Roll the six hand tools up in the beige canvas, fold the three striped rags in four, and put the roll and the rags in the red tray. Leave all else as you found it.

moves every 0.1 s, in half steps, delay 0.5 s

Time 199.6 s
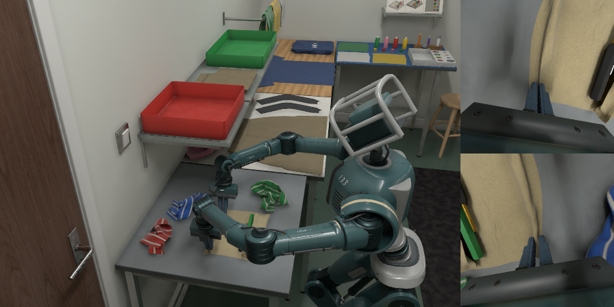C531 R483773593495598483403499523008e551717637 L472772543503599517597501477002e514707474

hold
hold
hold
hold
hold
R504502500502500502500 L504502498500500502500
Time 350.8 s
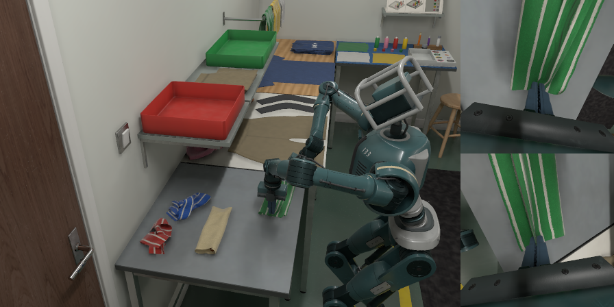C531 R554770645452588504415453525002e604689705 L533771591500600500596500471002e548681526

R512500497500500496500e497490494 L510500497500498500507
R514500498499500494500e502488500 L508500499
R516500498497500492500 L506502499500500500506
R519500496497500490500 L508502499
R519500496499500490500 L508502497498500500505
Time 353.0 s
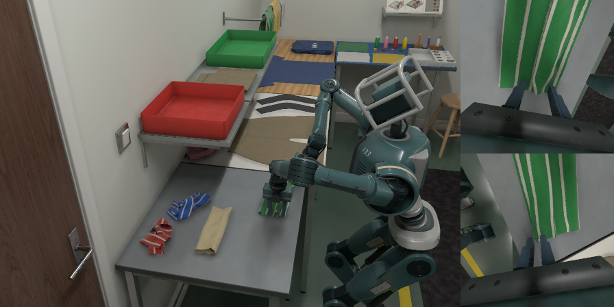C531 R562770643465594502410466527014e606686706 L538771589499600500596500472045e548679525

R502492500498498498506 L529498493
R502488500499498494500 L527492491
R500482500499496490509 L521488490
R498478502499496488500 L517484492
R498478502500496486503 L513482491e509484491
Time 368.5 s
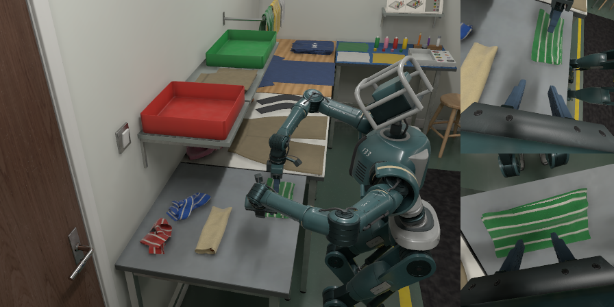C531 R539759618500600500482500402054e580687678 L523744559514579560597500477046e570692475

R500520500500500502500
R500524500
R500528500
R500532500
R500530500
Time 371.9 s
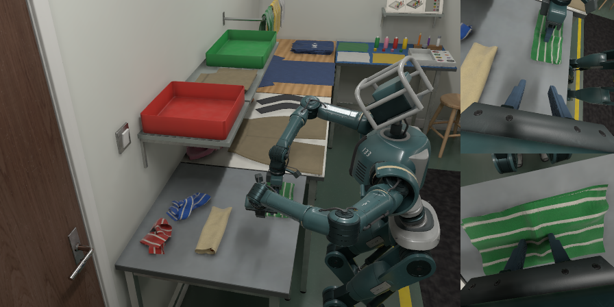C531 R539772618499600500482500402044e579694677 L523744559514579560597500477046e570692475

hold
hold
hold
R502506500500500500493
hold
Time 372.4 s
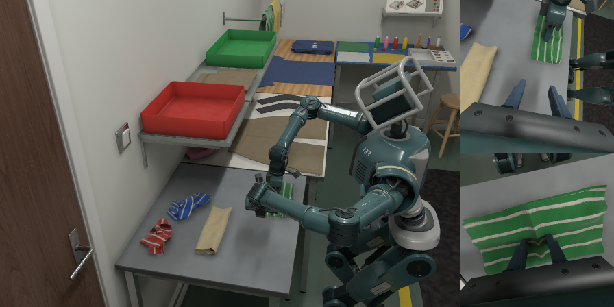C531 R539773618500600500482500402034e578695677 L523743559514579560597500477046e570692475

R500508500
hold
R502508500498500498496
hold
R502508500500500500500
hold
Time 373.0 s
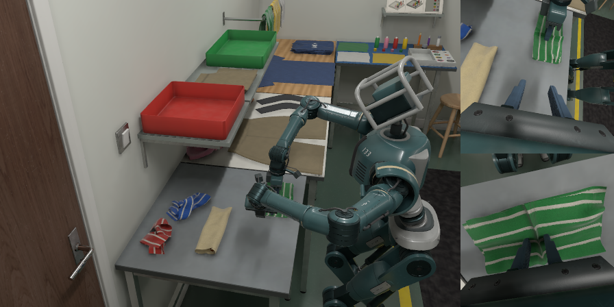C531 R539772618499600500482500402027e578694677 L523744559514579560597500477046e570692475

R500508500500500500494
hold
hold
hold
R502508500500500500495
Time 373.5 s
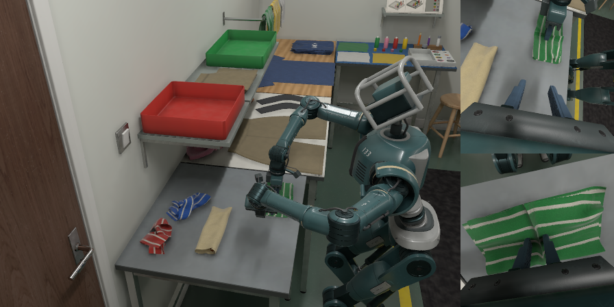C531 R539773618499600500482500402023e579695677 L523743559514579560597500477046e570692475

hold
hold
hold
R500506500498500498495
hold
R500508500500500500500
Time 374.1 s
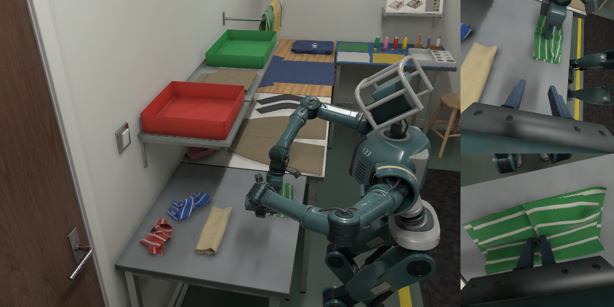C531 R539773618499600500482500402014e579694677 L523743559514579560597500477046e570692475

hold
R500508500500500500497
hold
R502508500500500500504
hold
R502508502500500498495
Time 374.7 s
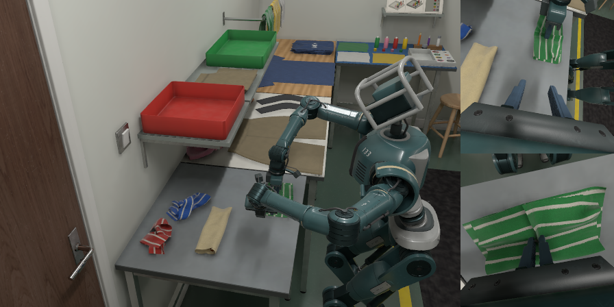C531 R539773618499600500482500402009e579695677 L523743559514579560597500477046e570692475

hold
hold
R502508502500500500500
hold
hold
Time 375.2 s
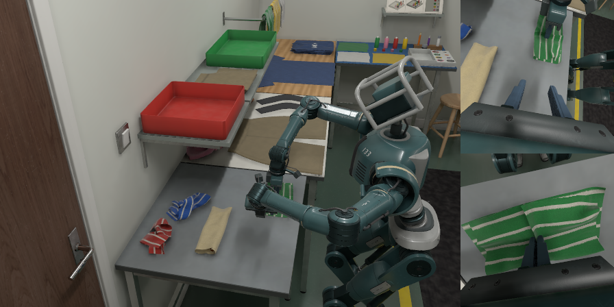C531 R539773618499600500482500402003e579695677 L523743559514579560597500477046e570692475

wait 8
R500494500
R502490502502500498500
hold
R500498500500500498500
hold
hold
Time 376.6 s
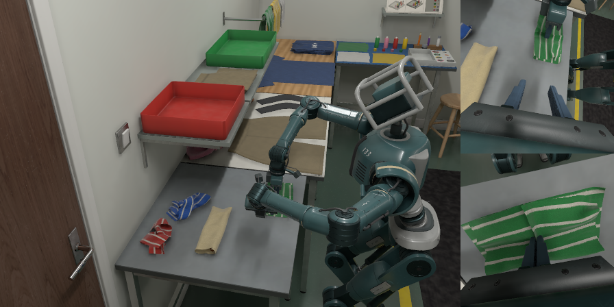C531 R539773617499600500482499402002e579695677 L523743559514579560597500477046e570692475

hold
hold
B500503500
B500508500
B500514500
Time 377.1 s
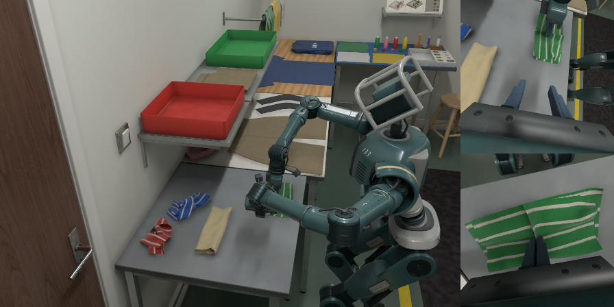C531 R539771618501600500482501402002e579694677 L523744559514579560597500477046e570692475

B500519500
B501523500
B501526500
B501529499
B500532499
B500535500
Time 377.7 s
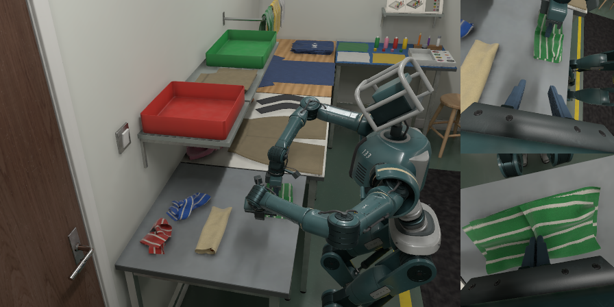C531 R538771614501600500482500402002e578694674 L522743555514579560597500477046e569692472

B501536500
B501536500
B501536500
B501535500
B500533499
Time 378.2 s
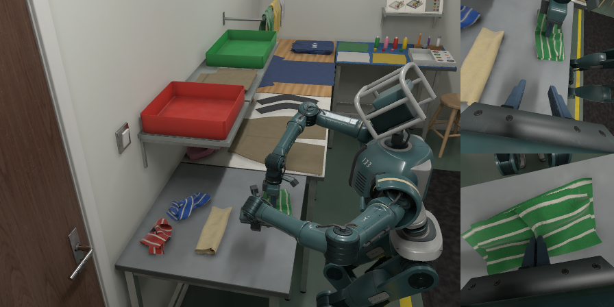C531 R534771598501600500482500402002e574694659 L518744540514579560597500477046e565692457

B500531499
B501528500
B501524500
B500520500
B500516500
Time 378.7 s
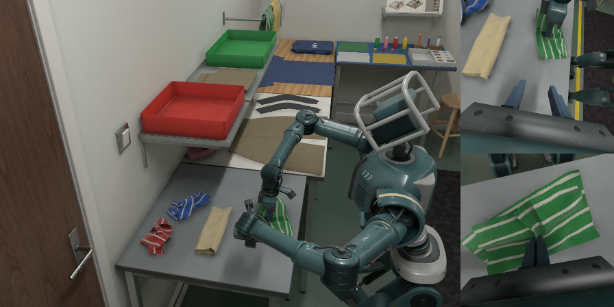C531 R529771579501600500482501402002e569694640 L513744520514579560597500477046e560692438

B500511500
B500506500
hold
hold
hold
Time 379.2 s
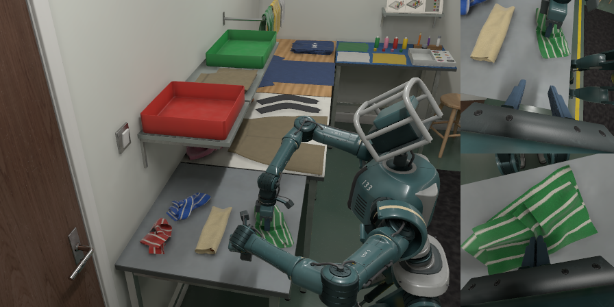C531 R525771566501600500482501402002e566694626 L510744507514579560597500477046e556692424

hold
hold
R500498500500500500510 L502500502
R500496500500500500513 L502502504500500500503
R500494500 L505502507
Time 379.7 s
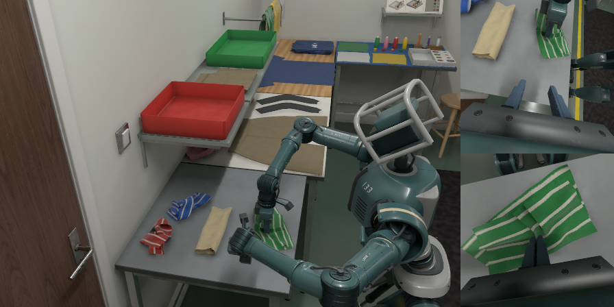C531 R525771564501600500482500402002e565694623 L509744505514579560597500477046e556692421

R500490502500500500505 L509504511498498500509
R502480504 L514508522496492502500
R503472506 L520510535494488501506
R505468511 L525512545490484501500
R507466513 L528516552488480501505
R508470515496500500500 L530516554488482501500
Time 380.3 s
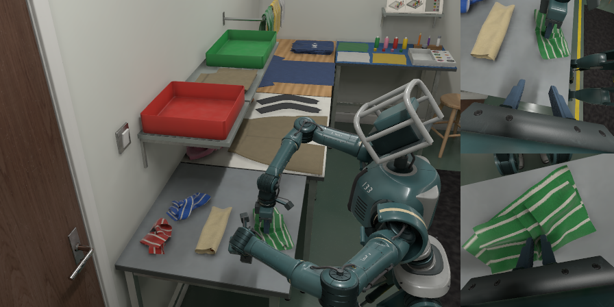C531 R525770564501600500482500402018e565694623 L510744506514579560597500477053e556692421

R512478521494500501495 L530514554490484501503e478464538
R515488528490498501500 L530514554490484501500
R517494530488498501500 L530514554488484501503
R517498530488498501500 L528514556488486499500
R516498532486498500496 L528514556490486499504
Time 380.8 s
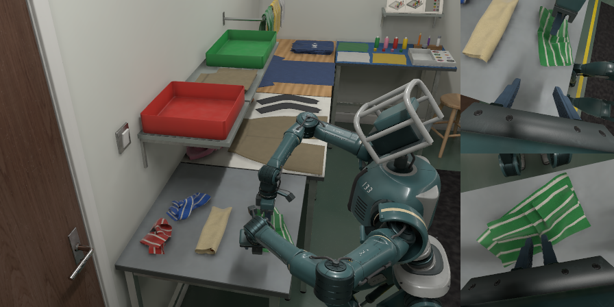C531 R526762566500600500482500402018e567690625 L517748518505584554600500491066e553689424

R518498532486498500500 L530514554490486499500
R518500532486498500500 L530512554488486499503
R518500532488498501500 L528514554488488499500e482464585
R517500530488498501492 L526518553490488499500
R514506522492498501500 L521524545494490499500
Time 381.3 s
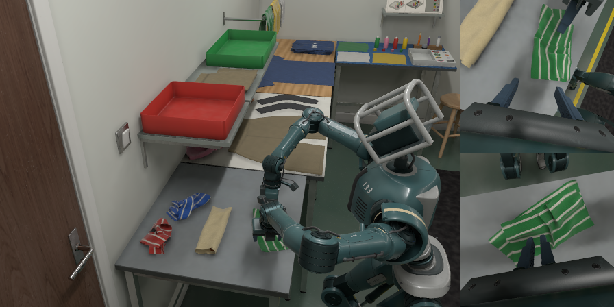C531 R530759574499599490483490402009e575690637 L525752532498589545600500505076e546679438

R510512517496500502500 L516530536496494500500
R507512509498500500500 L509528523
R505510505 L504522515
R502506502 L501512508
L500504502
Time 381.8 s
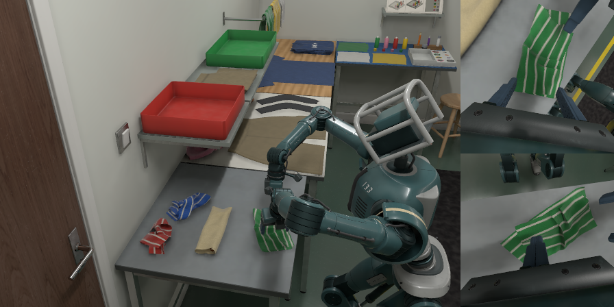C531 R535759583499597477485477404000e585694648 L533756547494594535599500517079e540670460

hold
R500500500
hold
R500504500e498494498 L500502500
R500508502 L500508502
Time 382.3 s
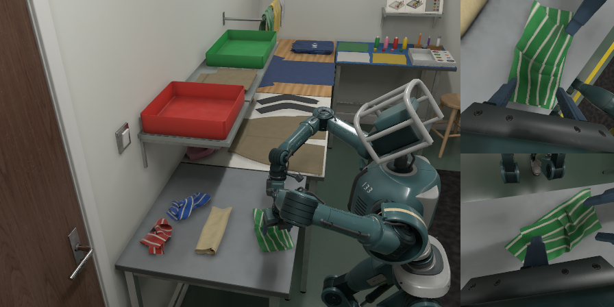C531 R537762585499597476486476404000e588696651 L534762552494594533598500519079e538671469

R502512502 L502514502
R504518504 L502516500
R502522504 L502520500
R502522504 L504522502
R502522504 L502520502
R504520502 L502518502e494514503
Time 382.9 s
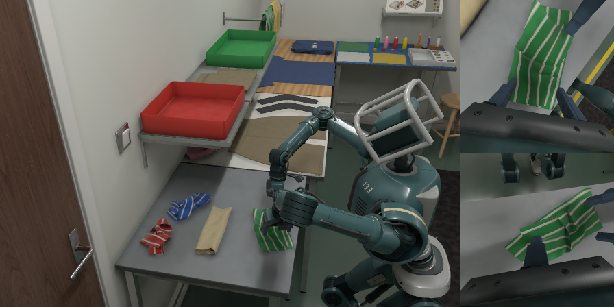C531 R537763585499597476486476404000e588695651 L534763552494594534598500519079e538671470

R502514502 L502514502e492518497
R500510502 L500508500e493520493
L500504500
hold
R502500500
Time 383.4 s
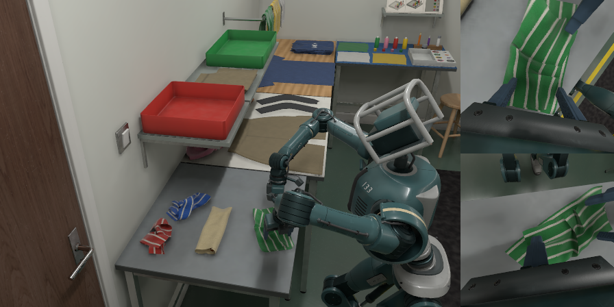C531 R537768586499597476486476404000e589698651 L535768552494594533598500519079e536674472

hold
R500500500
R500502500 L500502500
R500504500
R500504498 L500502502
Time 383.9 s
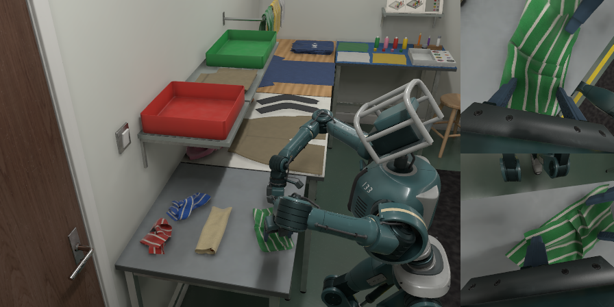C531 R537771586499597476486476404000e589699652 L535770552494594534598500519079e535677472

R498504498 L500504502
hold
R500504502 L500504500
R497504506
R493504511 L500502502
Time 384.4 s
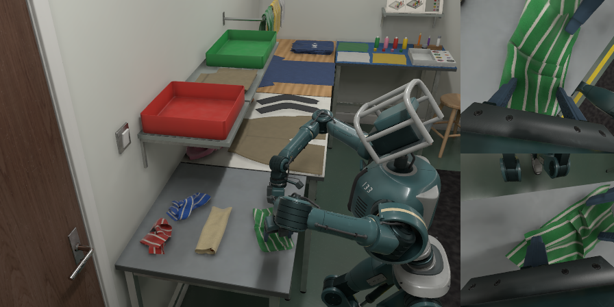C531 R538771586499597476485476404000e589699652 L535771553494594534598500519079e535677472

R492506515 L498504502
R492506517
R492506519500500500500 L500504500
R490508519
R490508517
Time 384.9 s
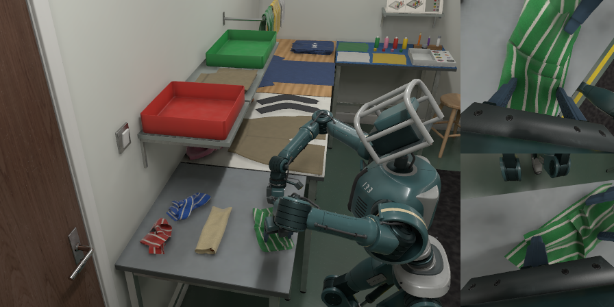C531 R537772587499597476486476404000e588700651 L535771553494594534598500519079e535678472

R492508519
R492508519
R492508519 L500504500500500502500
R490510519
R490510521
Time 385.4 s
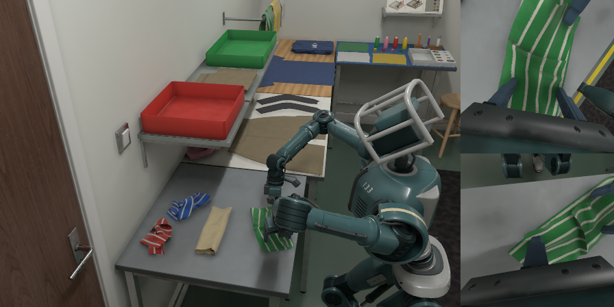C531 R535772590498597475486475404000e590700652 L535772553494594534598500519079e535678472

R492508521
R492510519
R494508513
hold
hold
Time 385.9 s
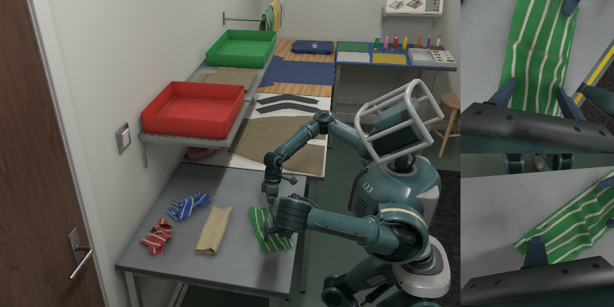C531 R533772595499597475486475404000e590701653 L535771553493594534598500519079e535678472

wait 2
R500492504502500500510
R501480506502500500512
R501464510
R504452517500500498511
R505444525
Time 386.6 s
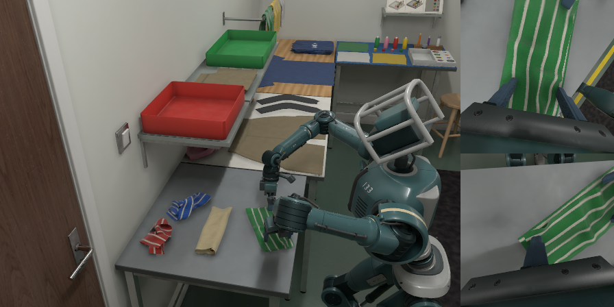C531 R531772597498597475486475404000e591701653 L535772553493594534598500519079e535678472

R506440531500500500507
R508446533
R506452531500500500503
R505464525
R502474516
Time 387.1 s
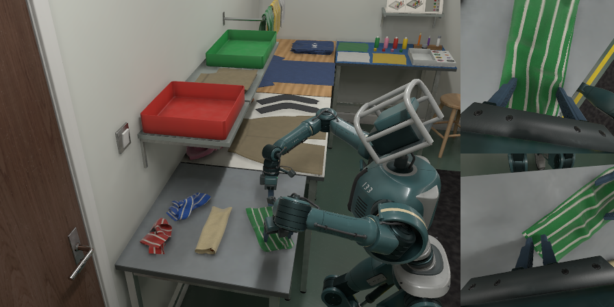C531 R532765600499597476486476404020e593698655 L535772553494594534598500519079e535678472

R501488508
hold
hold
L498504498
L497504492500504500500
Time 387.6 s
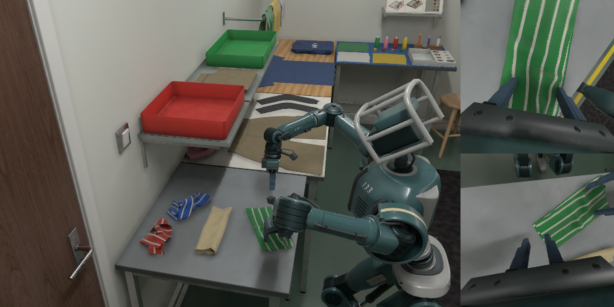C531 R534751608499597476486476404030e600694658 L535772553494594534598500519079e535678472

L494506485500506500500
L491506477498508502500
L490508469498512502500
L488512464498514502500
L486514460496514500500
L485516456496516502500
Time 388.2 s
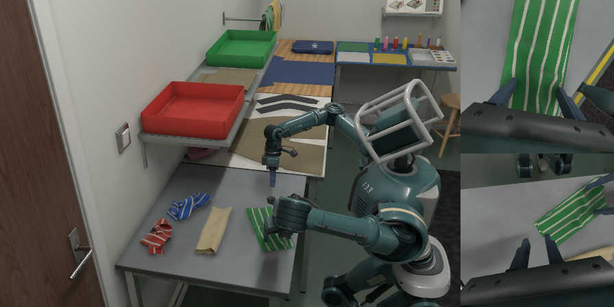C531 R534749609499597476486476404030e600694658 L535772553494594535598500517079e535678471

L485518454496516502500
L485520452496514502500
L485520452496512502500
L485522452496510502500
L485522452496510502500
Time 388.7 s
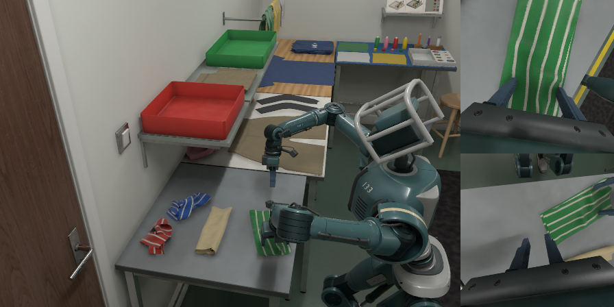C531 R534749609499597476486476404030e600694658 L532772546498594535600499507079e535680463

L485522452494510501500
L486524450494510501500
L486524450494510501500
L486524448494508501500
L486524448496506502500
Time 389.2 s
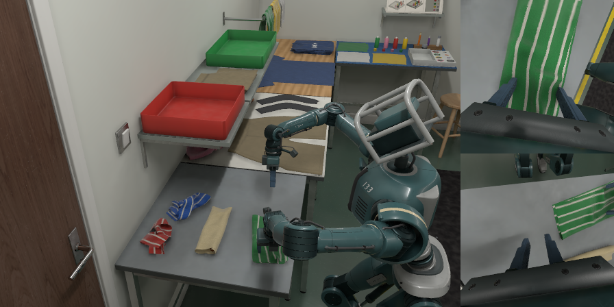C531 R534749609499597476486476404030e600694658 L529772536502593536600500495079e537684451

L486526448496508502500
L488526450494508501500
L488526450494506501500
L486526448496506502500
L486526448496506502500
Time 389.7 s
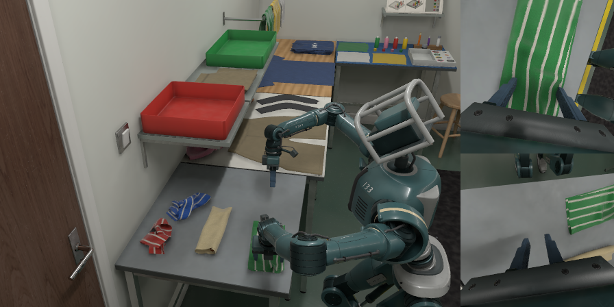C531 R534749609499597476486476404030e600694658 L525771526505593536599500487079e541687441

L488526448494506501500
L488526448494506501500
L487526452
L489524456496504502500
L492524463
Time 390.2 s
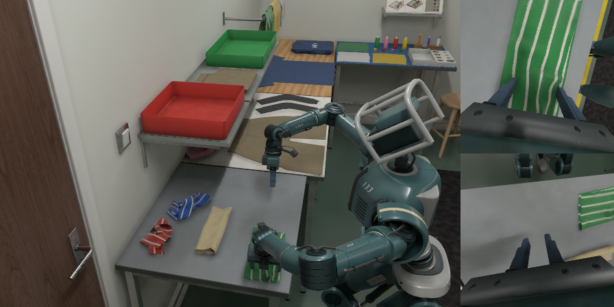C531 R534749609499597476486476404030e600694658 L522771515507593536598500482079e546690433

L495524471
L496522479496502502500
hold
hold
hold
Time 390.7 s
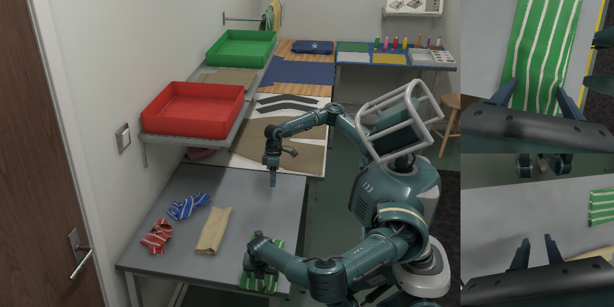C531 R534749609499597476486476404030e600694658 L519771505508593535598500478079e550692426

L499498492e505508493
L498490486e509508489
L496472485500502504500e516502484
L496454485503506506495
L494460485509514511497
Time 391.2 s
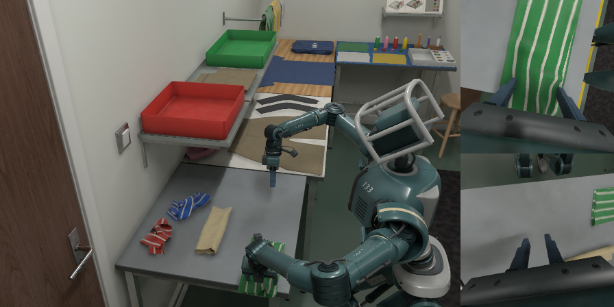C531 R534749609499597476486476404030e600694658 L518771502508593535597500477079e551693425

L494476483513522514500
L492486483514524516500
L492490481516524518494
L494490481516524518500
L494490483514524516495
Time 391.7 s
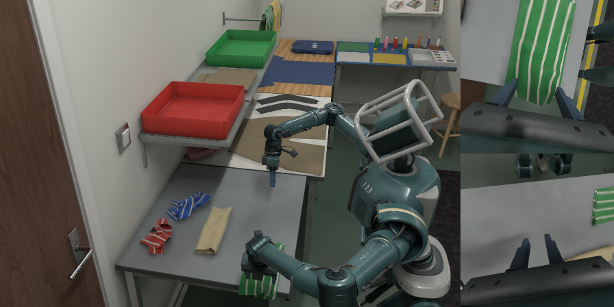C531 R534749609499597476486476404030e600694658 L517764499506593535596503474074e555694421

L494490483514524516500
L492490483516524518497
L494488481516524518500
L494490481514522516497
L494488483514522516500
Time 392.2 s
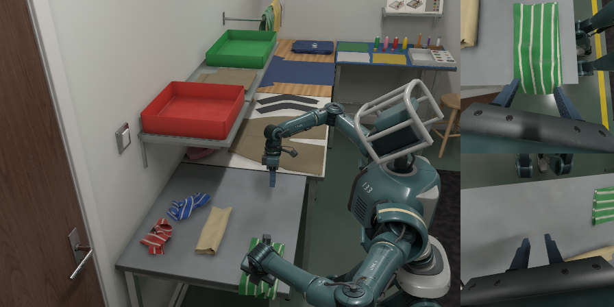C531 R534749609499597476486476404030e600694658 L515760494501588547586523455067e563697414

L496490483516524518500
L496496483516524518500
L494502485514524518496
L495512489514524516500
L497516492514524516500
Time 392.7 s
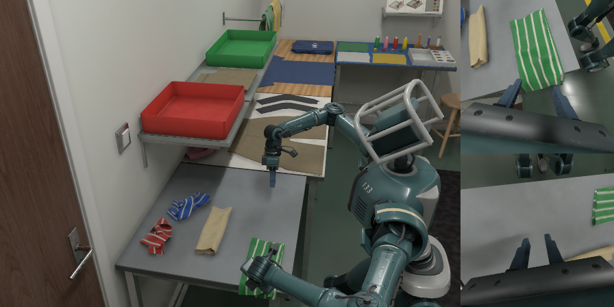C531 R534749609499597476486476404030e600694658 L513757489499580559569543442061e570701409

L497518492514524518500
L497518492516524518500
L497518492516524518500
L497518492514524518496
L499514494511518513500
